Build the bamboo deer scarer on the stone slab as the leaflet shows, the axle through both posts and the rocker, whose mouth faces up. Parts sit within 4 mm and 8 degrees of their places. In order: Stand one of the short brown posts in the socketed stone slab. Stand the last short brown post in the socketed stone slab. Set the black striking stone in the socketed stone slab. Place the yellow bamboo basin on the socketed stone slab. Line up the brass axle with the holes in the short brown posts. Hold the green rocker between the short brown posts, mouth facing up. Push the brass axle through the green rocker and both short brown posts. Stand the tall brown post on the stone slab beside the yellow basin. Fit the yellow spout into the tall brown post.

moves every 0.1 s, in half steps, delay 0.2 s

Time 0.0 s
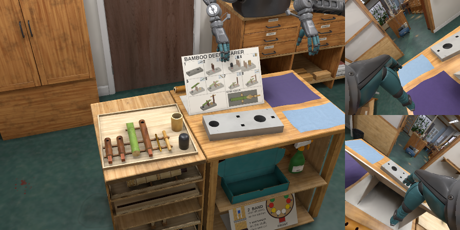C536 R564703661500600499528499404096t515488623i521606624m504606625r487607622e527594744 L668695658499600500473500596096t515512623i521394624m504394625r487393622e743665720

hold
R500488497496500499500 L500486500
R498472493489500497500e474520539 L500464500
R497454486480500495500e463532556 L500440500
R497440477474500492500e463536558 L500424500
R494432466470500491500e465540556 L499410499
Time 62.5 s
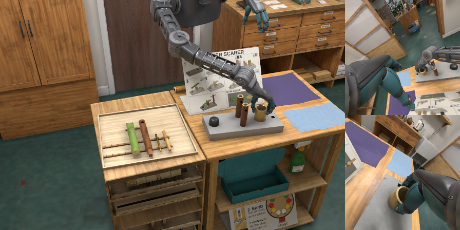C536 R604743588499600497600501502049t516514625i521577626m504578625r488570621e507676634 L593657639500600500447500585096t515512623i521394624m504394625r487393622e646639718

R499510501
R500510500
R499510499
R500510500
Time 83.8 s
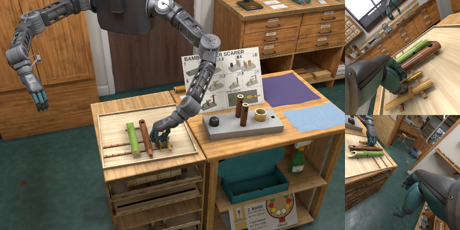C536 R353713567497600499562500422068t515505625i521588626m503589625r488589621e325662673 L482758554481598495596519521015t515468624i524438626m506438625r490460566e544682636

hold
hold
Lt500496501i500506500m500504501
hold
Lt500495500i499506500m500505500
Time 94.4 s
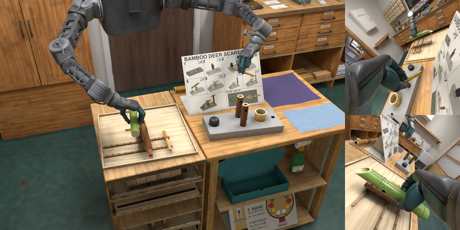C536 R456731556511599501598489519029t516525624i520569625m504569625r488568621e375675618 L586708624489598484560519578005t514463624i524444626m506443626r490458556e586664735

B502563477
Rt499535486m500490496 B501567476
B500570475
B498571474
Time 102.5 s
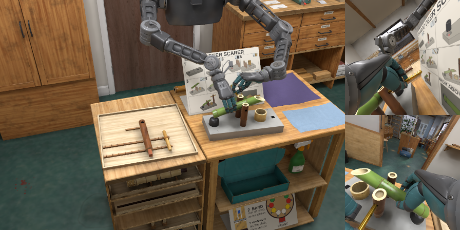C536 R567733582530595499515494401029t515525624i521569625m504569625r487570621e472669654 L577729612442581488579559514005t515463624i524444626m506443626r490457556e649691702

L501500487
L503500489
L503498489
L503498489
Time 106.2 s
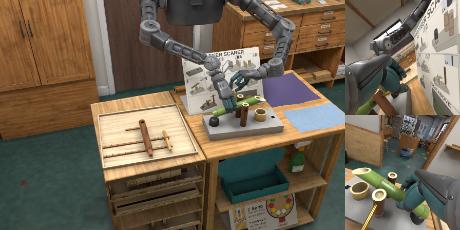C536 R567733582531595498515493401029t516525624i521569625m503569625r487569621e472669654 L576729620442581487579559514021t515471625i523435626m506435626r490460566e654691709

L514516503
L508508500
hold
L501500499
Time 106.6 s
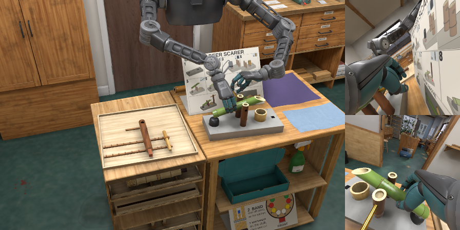C536 R567733582531595498515493401029t515525624i521569625m503569625r487569621e472669654 L579733623442581488579559514021t515471625i523435626m506435626r490460566e655692711

hold
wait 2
L497502500
R500500500499498501500 L493504499
R500500500496498501500 L490504499
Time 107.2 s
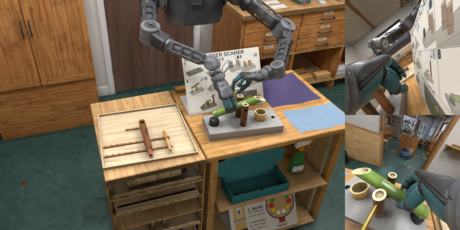C536 R567733582531595498515493401029t515525624i521569625m503569625r487569621e472669654 L579734623442581488579559514021t515471625i523435626m506435626r490460566e655692711

R501500501496498501500 L490504496
L496502493
L501498490
L506494489
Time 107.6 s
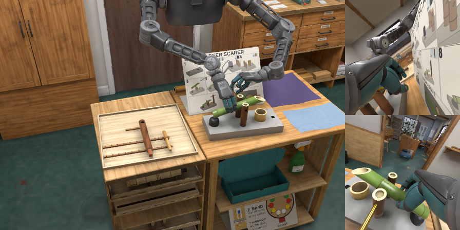C536 R567733582530595497516492402029t515525624i521569625m503569625r487569621e472669654 L577734622442581488579559514021t515471625i523435626m506435626r490460566e654692711

R500500500 L507496490
L507496490m500501500
L504494490
L504494490
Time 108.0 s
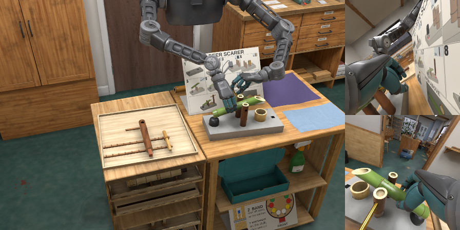C536 R567733582530595497516491402029t515525624i521569625m503569625r487569621e472669654 L578734620442581488579559514021t515471625i523435626m506435626r490460566e653692709

L506496489
L504498487
L501498487
L503500489
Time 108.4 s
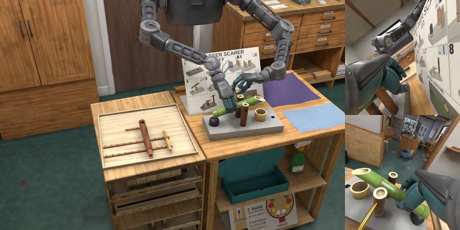C536 R567733582530595497516491402029t515525624i521569625m503569625r487569621e472670654 L579733618442581488579559514020t515471625i523435626m506436626r490460566e653692708

L503500489
L503500489
L501500487497500500500
L500500489
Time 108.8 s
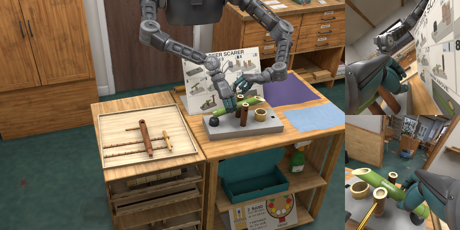C536 R567733582530595497516491402029t515525624i521569625m503569625r487569621e472670654 L580733616442581488579559514020t515471625i523435626m506436626r490460566e651692706

L501500490496500499500
L503500489493500499500
L503500489493500499500
L501502490494500500500e497496492
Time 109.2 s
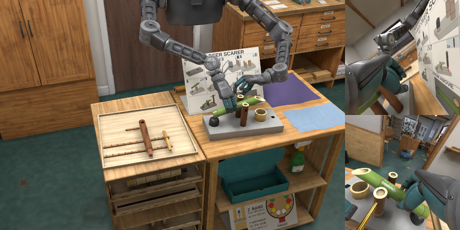C536 R567733582530595497516491402029t515525624i521569625m503569625r487569621e472670654 L580733613442580486579559513020t515471625i523435626m506436626r490460566e650693704

L501500490494500500500
L503500489493500499500
L501500487
L501500487496500499500
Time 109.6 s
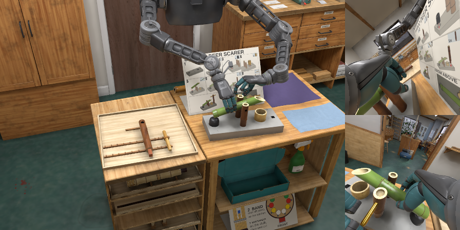C536 R567733582530595497516491402029t515525624i521569625m503569625r487569621e472669654 L580733611442580483580560510020t515471625i523435626m506436626r490460566e649692703

L503500489493500499500
L503500489493500499500
R500500500500500497500 L501502490494500500500
L500500489494500500500
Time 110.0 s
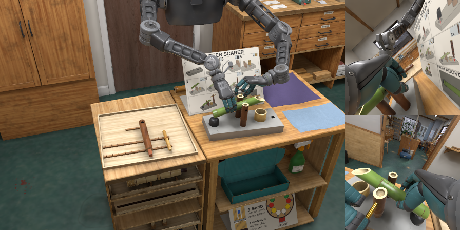C536 R567733582530595497516491402029t515525624i521569625m503569625r487569621e472669654 L581733608443580479580559507020t515471625i523435626m506436626r490460566e648693702

L501500490496500499500
L503500489494500497500
L503500489493500499500
R500500500
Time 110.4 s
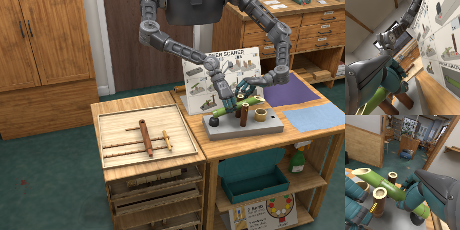C536 R567733582531595497516491402029t515525624i521569625m503569625r487569621e472670654 L581733606444579476581559505020t515471625i523435626m506436626r490460566e647693701

hold
hold
Rt500520494i500489497m500494498r500497499
Rt500502500i500499500m500499500r500499500
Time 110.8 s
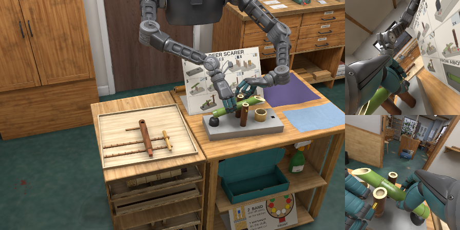C536 R567733582531595497516491402029t515525624i521569625m503569625r487569621e472670654 L581733605444579474581559503020t515471625i523435626m506436626r490460566e646693700

Rt500498500i500502500m500502500r500502500
Rt500497500i500504500m500504500r500504500
Rt500491500i500509500m500509500r500508500
Rt500491500i500509500m500509500r500508500
Rt500495500i500504500m501504500
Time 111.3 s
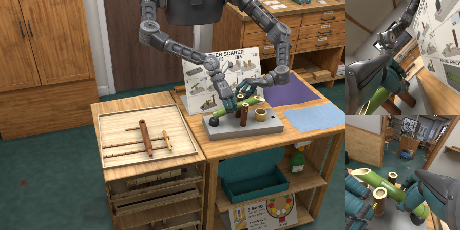C536 R567733582531595497516491402036t515521624i521572625m503572625r487572621e472670654 L581733605444579474581559503020t515471625i523435626m506436626r490460566e646693700

hold
R497492500t500501500e493486499 L499494507
R492474500t500501500 L496484524
R489450500 L495462534
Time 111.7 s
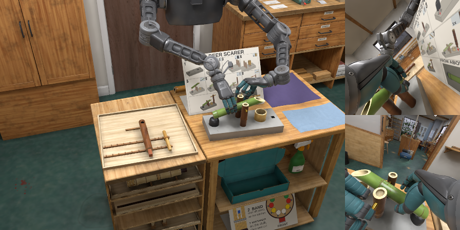C536 R567733582531595497516491402049t515514624i521578626m504578625r487579621e472670654 L581733605444579474581559503020t515471625i523435626m506436626r490460566e646693700

R490432502 L495436531e539472526
R494420500 L497418523e536464518
R497410500 L499412513e527464510
R497406500 L499422507e518470504
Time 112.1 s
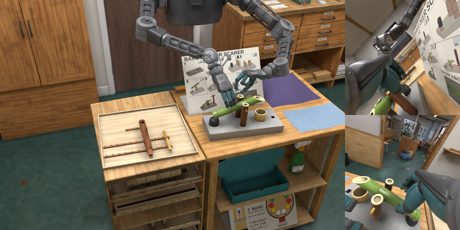C536 R565722582531595496516491402048t515515624i521578626m504578625r487579621e468664653 L580723611444579473581558503020t515471625i523435626m506436626r490460566e652691705

R497406500 L499440501
R500412500 L500460500
R500422500 L500480500
R500436500e499466501
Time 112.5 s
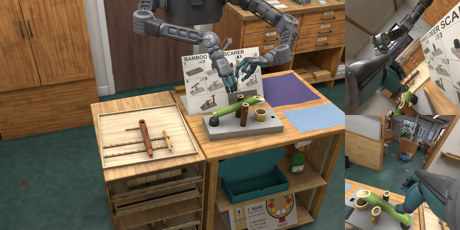C536 R565702582531595496516491402048t515515624i521578626m504578625r487579621e465655652 L580708612444579473581559503020t515471625i523435626m506436626r490460566e657684706

R500450500
R499466499
R500484500
hold
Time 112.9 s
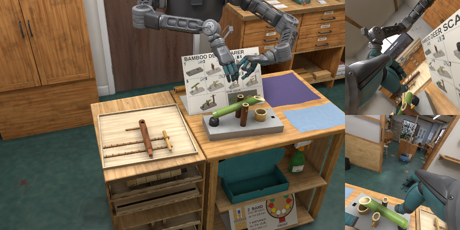C536 R565690582531595496516491402048t515515624i521578626m504578625r487579621e465649652 L580707612444579474581559503020t515471625i523435626m506436626r490460566e657684706

hold
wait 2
R500500500 L500498500
R500498500
hold
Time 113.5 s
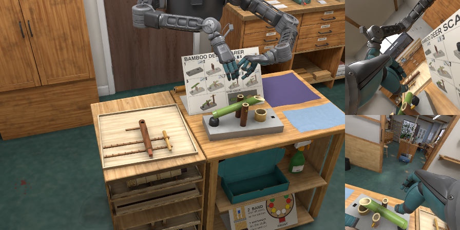C536 R565689582531595496516491402048t515515624i521578626m504578625r487579621e465648652 L580707612444579474581559503020t515471625i523435626m506436626r490460566e657684706

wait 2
B500500498
B500500491
B500499478
R499500499 B500499464
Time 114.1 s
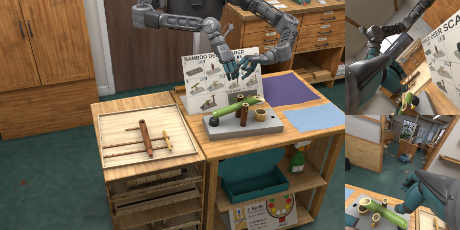C536 R564688582531595496515491402048t515515624i521578626m504578625r487579621e465648652 L580707612444579474581559503020t515471625i523435626m506436626r490460566e657683706

B500499452
B501499442
B501499434
B500498428
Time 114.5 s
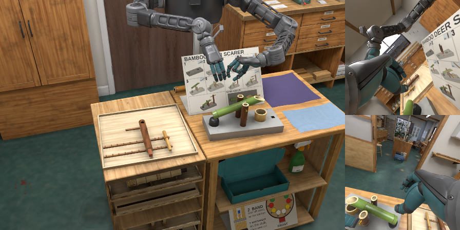C536 R548688579531595493506491401048t515515624i521578626m504578625r487579621e456648659 L566707608442578479581559495020t515471625i523435626m506436626r490460566e652683694

B500498423
B501499422
B501499423
B501499426
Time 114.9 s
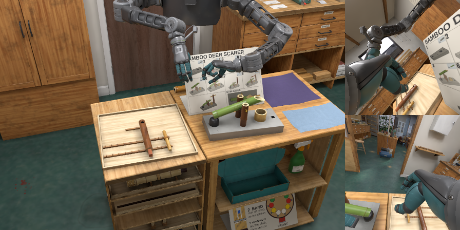C536 R512688579529595487485491401048t515515624i521578626m504578625r487579621e438648676 L536707604439578492578559479020t515471625i523435626m506436626r490460566e637683670

B501499432
B500499440
B500499450
B501499461
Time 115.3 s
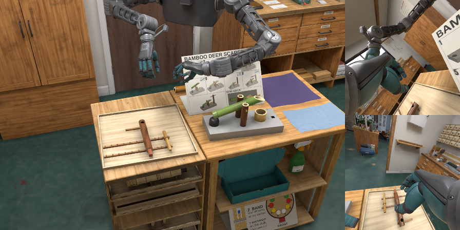C536 R474688587525595481464491407048t515515624i521578626m504578625r487579621e424648697 L503707605438578505572559462020t515471625i523435626m506436626r490460566e617683648

B501500473
B500500487
hold
hold
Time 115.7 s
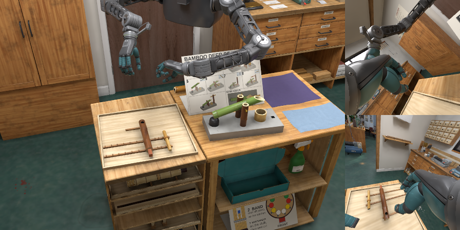C536 R455688595523595478453491412048t515515624i521578626m504578625r487579621e418648710 L485707609439579513567559454020t515471625i523435626m506436626r490460566e603683639

hold
hold
hold
hold
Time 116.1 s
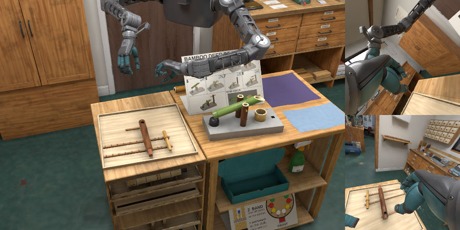C536 R454688595523595478453491412048t515515624i521578626m504578625r487579621e418648711 L485707610439579513566559454020t515471625i523435626m506436626r490460566e603683638

hold
L497498494497492497500t500507500i500493500m500492500
L494498486496484493500t500510500i500489500m500489500
L490508470496478490500i500491500
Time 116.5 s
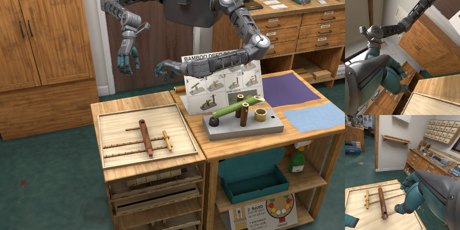C536 R454688595523595478453491412048t515515624i521578626m504578625r487579621e418648711 L485707610439579513566559454020t515471625i523435626m506436626r490460566e603683638

L484520456493472487500
L478534445491470486500
L477544438491468486500
L475552434491466486500e472490486
